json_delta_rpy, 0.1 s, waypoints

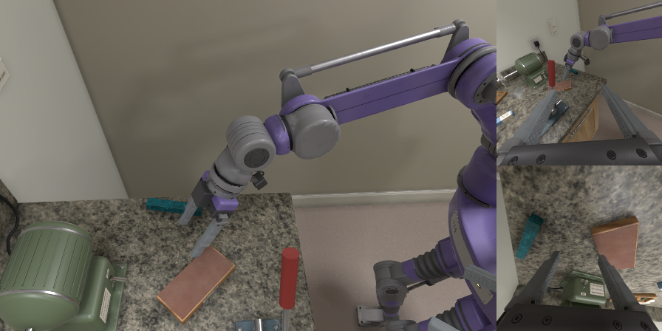R 688 85 49, 46 22 -86, -43 90 0, 67. L 342 286 276, 67 -65 -36, -71 -71 -5, 80. Camera 580 442 666, 0 -66 -75, -100 -3 2

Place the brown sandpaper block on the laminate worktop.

{"right": {"position": {"x": -17.1, "y": 38.2, "z": 3.9}, "rotation": {"roll": -0.9, "pitch": 1.0, "yaw": 12.4}, "grip": 1.00}, "left": {"position": {"x": 0.1, "y": 0.2, "z": -0.1}}}
